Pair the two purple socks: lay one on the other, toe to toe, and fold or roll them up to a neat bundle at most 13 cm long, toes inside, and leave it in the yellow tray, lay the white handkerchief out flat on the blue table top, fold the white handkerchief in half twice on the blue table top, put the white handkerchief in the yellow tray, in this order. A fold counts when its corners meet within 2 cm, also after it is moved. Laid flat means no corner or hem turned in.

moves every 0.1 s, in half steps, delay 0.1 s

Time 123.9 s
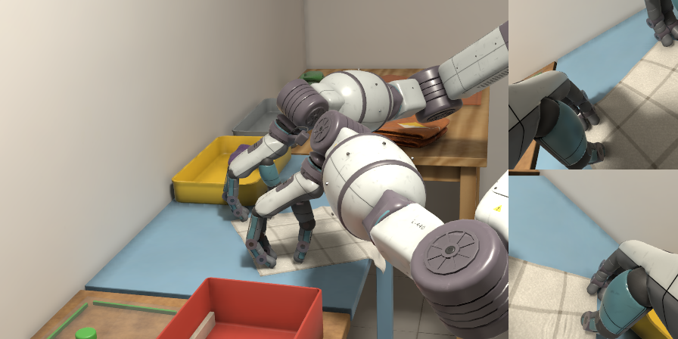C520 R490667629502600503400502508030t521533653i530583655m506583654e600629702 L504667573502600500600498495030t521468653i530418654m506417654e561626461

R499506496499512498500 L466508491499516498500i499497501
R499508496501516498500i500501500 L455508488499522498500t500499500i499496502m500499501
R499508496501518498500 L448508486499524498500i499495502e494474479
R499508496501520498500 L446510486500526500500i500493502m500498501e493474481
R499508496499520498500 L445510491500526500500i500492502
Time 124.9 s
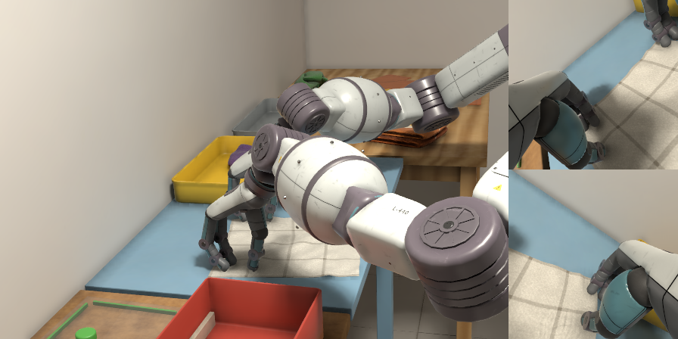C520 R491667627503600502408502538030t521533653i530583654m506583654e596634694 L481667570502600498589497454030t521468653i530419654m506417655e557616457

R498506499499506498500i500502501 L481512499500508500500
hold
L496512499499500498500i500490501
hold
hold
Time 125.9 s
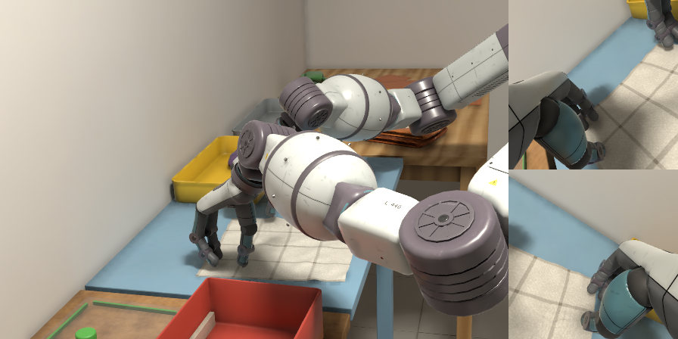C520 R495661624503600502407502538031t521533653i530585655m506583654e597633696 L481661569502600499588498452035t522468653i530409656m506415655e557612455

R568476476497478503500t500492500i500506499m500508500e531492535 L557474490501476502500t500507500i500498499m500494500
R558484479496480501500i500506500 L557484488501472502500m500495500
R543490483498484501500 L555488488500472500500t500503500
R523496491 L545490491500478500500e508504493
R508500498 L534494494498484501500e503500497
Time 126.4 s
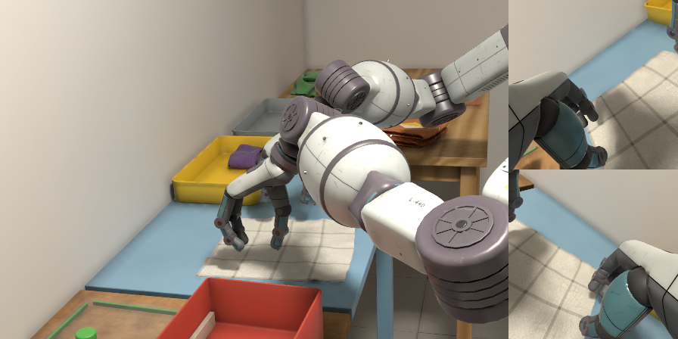C520 R510655619500600501402500522046t521525653i530591655m506591654e603631702 L496655566501600500597499474046t521475653i530409655m506409654e561615451

L518498497
R500502500
hold
hold
R500502500t500499500i500501500m500501500 L500502500t500501500i500499500m500499500
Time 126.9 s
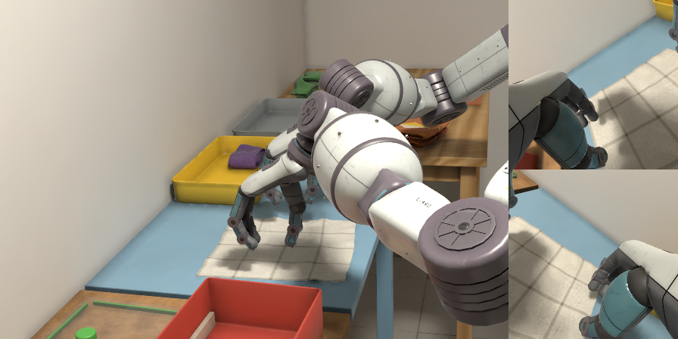C520 R510655619500600500402500522046t521525653i530591655m506591654e603631702 L500655566500600499598499479046t521475653i530409655m506409654e561615451

R500514500t500498500i500502500m500502500 L500514500t500502500i500498500m500498500
R500530500 L499530498
R498542501 L499542498
R498544501 L500548500
R500542500 L500544500
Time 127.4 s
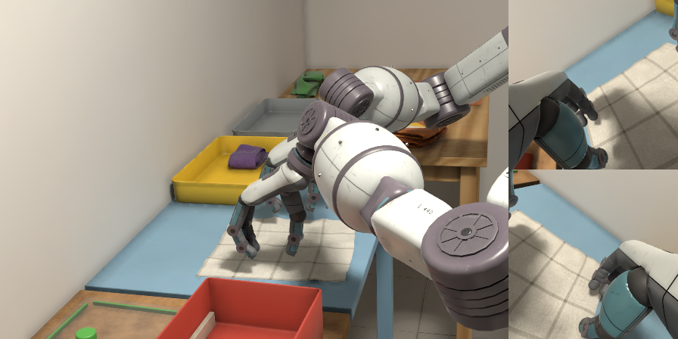C520 R510662619501600500402500522050t521523653i530593655m506593654e606634702 L499661565501600499598499479050t521477653i530407655m506407654e563618451

R500534500 L502536499
R500522500 L502524499
R500514500 L500514500
hold
R500512500499500498500 L500512500
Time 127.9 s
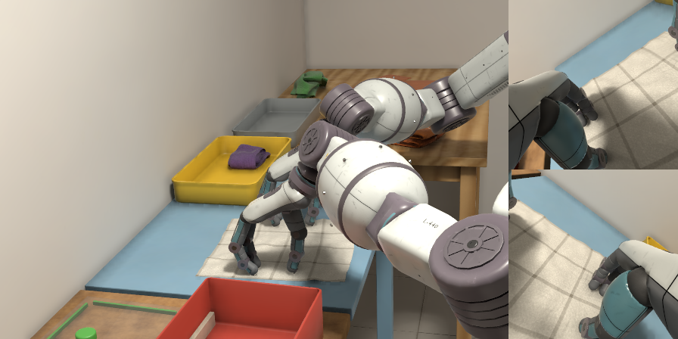C520 R510667619499600500402499522050t521523653i530593655m506593654e608636701 L499667565499600500598500479050t521477653i530407655m506407654e565621451

Rt501499500
hold
Rt501502500i500498500m500499500 Lt500498500i500501500m500502500
R502512499t501505500i500495500m500495500 L502512501t500495500i500505500m500505500
R505510496 L506510500500500500500
R507510496i500494500m500495500 L506510500t501495500m500505500
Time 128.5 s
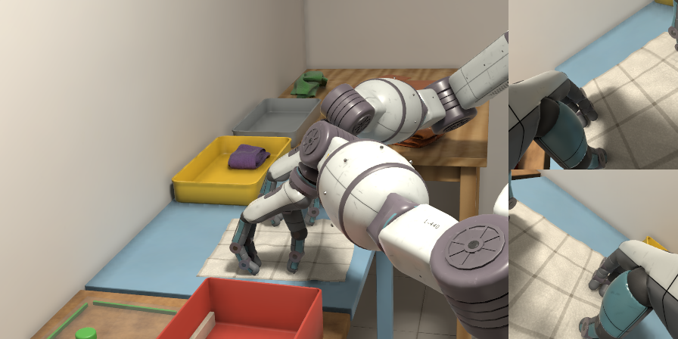C520 R510667619499600500402499522045t521526653i530592655m506590654e608636702 L500667565499600500598501479044t520474653i529410655m506411654e565621451

R508512498t500504500i500494499m500495500 L506510498t501496500i500505500m500505500
R506510498t500503500i500493499m500495500 L506510498t501496500i500505500m500505500
R506510498t500503500m500495500 L506510498m500505500
R506510498t500502500i500496500m500496500 L506510498t501497500i500505500m500505500
R506510498t501502500i500497500m500496500 L506510498t501497500i500505500m500505500
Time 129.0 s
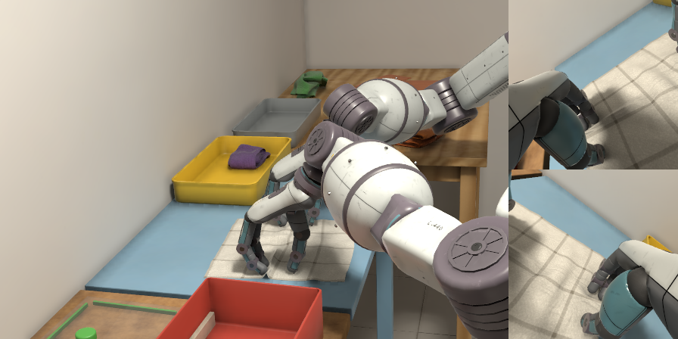C520 R512667618500600500402500522032t521532653i530586654m506582654e609636702 L501667565499600500598501479032t520469653i529416655m506418654e565621450

R508510500t501502500i500496500m500496500 L506510498t501497500i500505500m500505500
R508510500t501502500m500496500 L506510498t501497500i500505500m500505500
R508510498t500502500i500495500m500496500 L508510498t501497501i500505500m500505500
R508510498t500502501i500495500m500496500 L508510498t501497501i500505500m500505500
R508510498t500502501i500495500m500496500 L508510498t501497501i500505500m500505500
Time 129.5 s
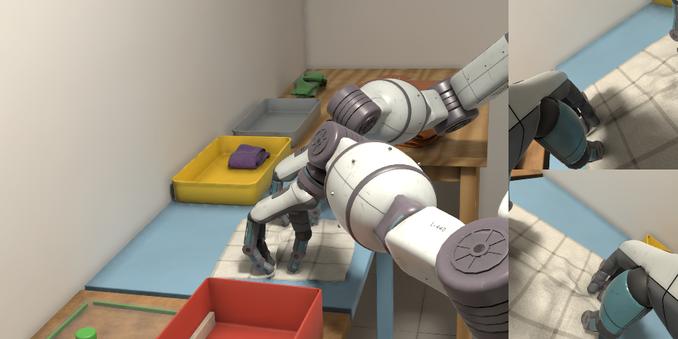C520 R513667618499600500402499522025t521535653i530585655m506576654e610637702 L503667565499600500598501479019t521463653i529423655m506426655e566621450

R508510500t500503500i500493499m500496500 L506510498t501496500i500505500m500505500
R508512500t500504500i500494499m500496500 L506510498t501496500i500506500m500505500
R508512498i500494499m500495500 L506510500t501496500i501506500m500505500
R508510498t500502500i500495500m500495500 L508510500t501496500i501506500m500505500
R506510498t500502500m500496500 L508512498t500496500i500506500m500506500
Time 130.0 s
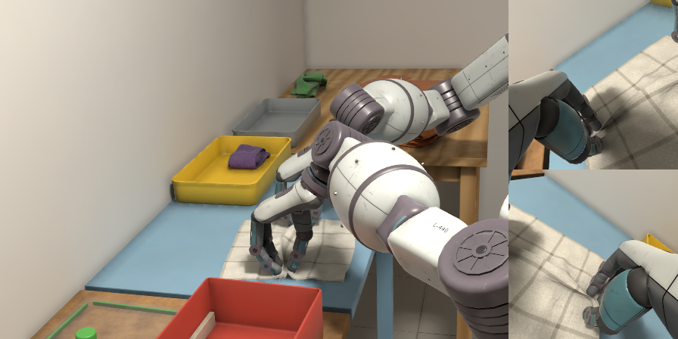C520 R515667617500600500402500522011t521542652i530577654m506569654e610637702 L505667565499600500598501479005t521457653i530430655m506433655e567621449

R506510498i500496500m500496500 L506510498t500496500i500506500m500506500
R508510498t500503501i500495500m500495500 L506510498t500495500i500501499
Rm500495500 L506512498t500495500
R504512499t500504500i500494499m500495500 Lt500495500
Rt500505500i500493500 Lt500494498i500506499m500503499
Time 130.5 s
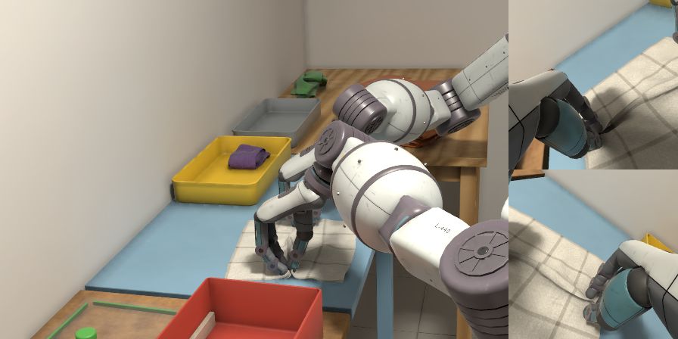C520 R516667617500600500402500522001t521546653i530572655m506562654e611637702 L506667565499600500598501479000t522452654i530433654m506437655e567621449

Rt500505500 Lt502481493i499515495m501508496
Ri500494500 Lt504469485i498524490m501513493
Rt500506500i500493499 Lt504465484i498524489m501513493
Rt500507500i500492499
Ri500493499
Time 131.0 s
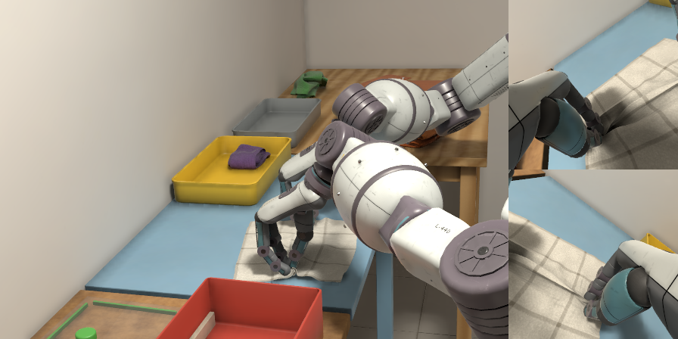C520 R516667617500600500402500522000t521549655i530567656m505563655e610637702 L506667565499600500598501479000t522449652i531437655m504443653e567622449

R501508502t501515495i500489496m501494497 Lt504467484
R501502502t503529488i499479491m501489495
R501498502t505541480i498471486m502485492
Rt505540481i497472487
Rm503487493
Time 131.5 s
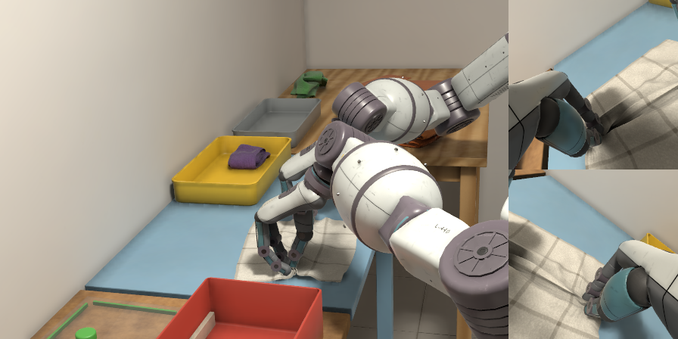C520 R516666617500600500402500522000t521551654i531565655m503560655e610637702 L506667565499600500598501479000t522449652i531437655m504443653e567622449

Rt505539481
hold
hold
hold
R498496501 L499500498
R498488501 L499492498
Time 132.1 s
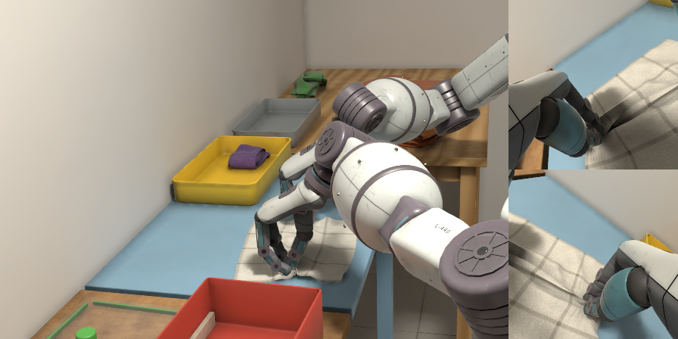C520 R516666617500600500402500522000t522550654i531565656m509562655e610637702 L506667565499600500598501479000t522449652i531437655m504443653e567622449

R500476500 L499476498
R500462500 L499458498
R499448498 L500442500
R500438500e474480503 L500434500e479472500
R500430500e470474503 L500428500e477468500
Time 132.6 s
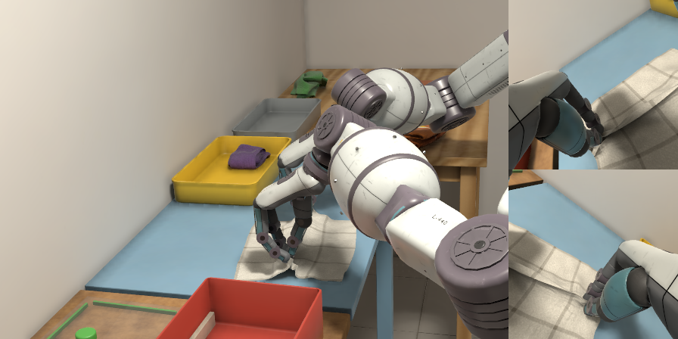C520 R516656617500600500402500522000t522550654i531565656m510562656e606634702 L506657564499600500598501479000t522449652i531437655m504443653e564617449

R498424501e468474499 L498426501e478468504
R499426498e468476497 L501426502e479470506
R500434500e470478496 L501432502
R500444500e474480497 L500444500
R500460500 L498458501
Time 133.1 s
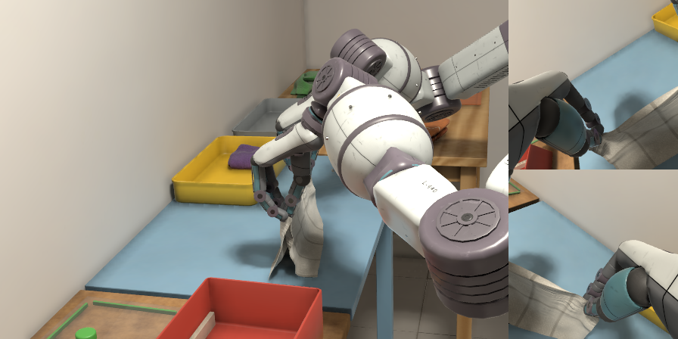C520 R516636617500600500402500522000t522550654i531565656m510562656e598627702 L506636564499600500598501479000t522449652i531437655m504443653e559609450

R499480498 L500480500
hold
hold
hold
hold
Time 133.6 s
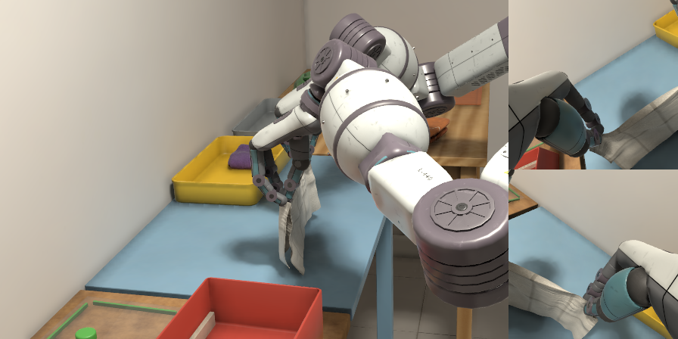C520 R516633617500600500402500522000t522550654i531565656m510562656e596626701 L506634564499600500598500479000t522449652i531437655m504443653e558608450

hold
hold
hold
hold
hold
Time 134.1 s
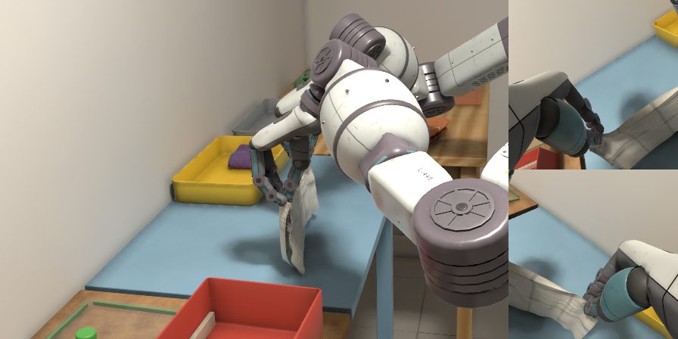C520 R516633617500600500402500522000t522550654i531565656m510562656e596626701 L506634564499600500598500479000t522449652i531437655m504443653e558608450

hold
hold
hold
R498502501 L498502501
R496516501499500496500 L496516501498500494500
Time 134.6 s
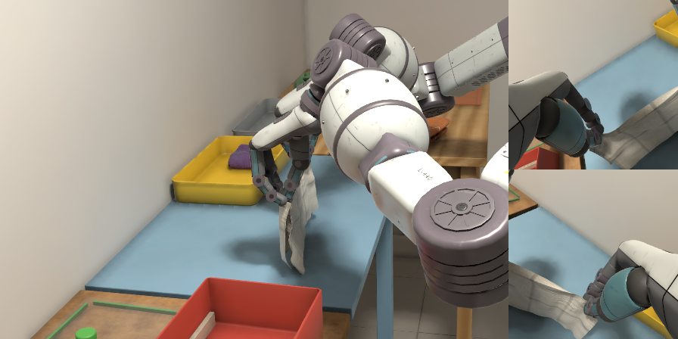C520 R516633617500600500402500522000t522550654i531565656m510562656e596626701 L506634564499600500598500479000t522449652i531437655m504443653e558608450

R490534503497500488500 L490534503497500488500
R477550507497500482500 L474552505497500482500
R461560509496500478500 L461560509496500478500
R447562511495500474500 L449562511495500474500
R437558514493500475500 L439558513495500474500e472506548
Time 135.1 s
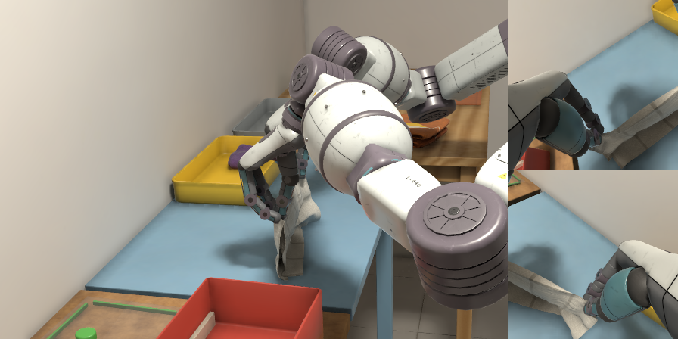C520 R510645618515599497404515522000t522551654i531565656m510562656e595629697 L500645566515599496597485479000t522449652i531437655m504443653e555612457

R434556515493500477500 L435556514495500474500e467502553
R435554514495500476500 L435552514495500476500
R435548514496500478500e460490468 L437548514494500479500
R437540512494500481500 L439542513494500481500
R443532512495500483500 L443532512495500483500
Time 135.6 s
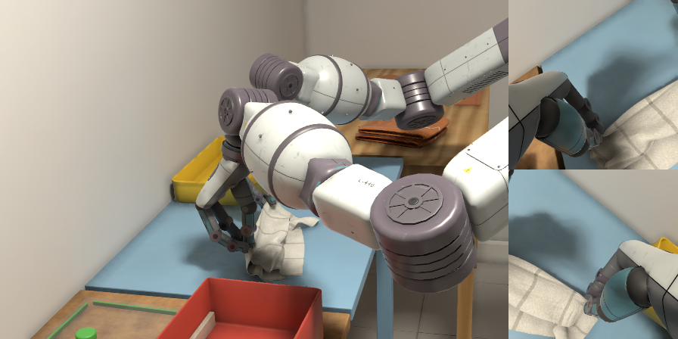C520 R494659622538592492410539520000t522551654i531566656m510562656e584628688 L483659569538592491590461480000t522449652i531437655m504443653e546613474

R449526512497500484500 L447526511496500487500
R459518510499500490500 L457518510497500490500
R470512504498500494500t504538482i498473487 L471512506498500492500t504468485
R487504504t502526488i498483492m497493494 Lt502479491i498514493m502501498
R498498501500500500500t500502496i499501497m497507498 Lt501500498i499494500m501487501
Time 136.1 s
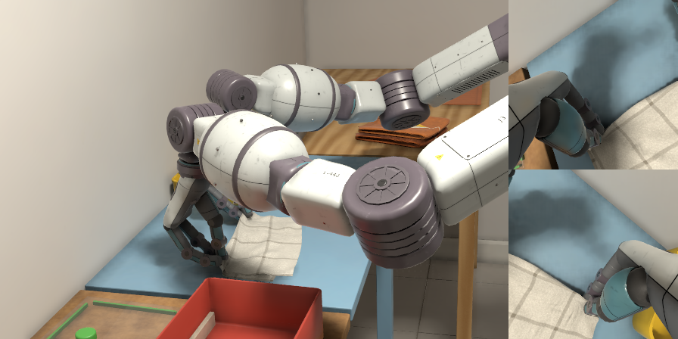C520 R483664624549587489415550519000t522551654i530566656m510563656e577625681 L472665572549586489584450482000t522449652i531437655m504443653e541612485

R506498498t499485499i500513499m498515500 L504496499t499515500i499489499m501483501
R506498498t500482500i500516499m499516499 L504496499t499519502i499484501m501480502
R504500501t500482501i500514500m499514500 L504498499t499516502i499486500m500486501
R504498499t500493501i500505500m499506500 L504498499m500492501
L504498501i500497500
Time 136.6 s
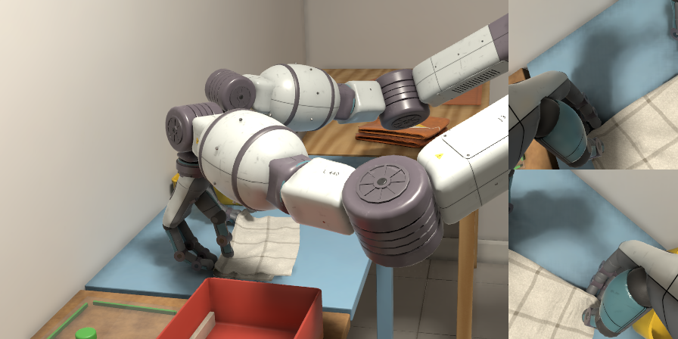C520 R484664624549587489415550519027t521534653i530583654m506581654e577626682 L473664571548587489585450481024t521465653i530420654m506420654e542612484

R504496499t500501500 L504496499
R498486501t500501500i500499500 L498488501
R488476503 L488476503
R480464504 L481464506
R478458504 L478458504e484472511
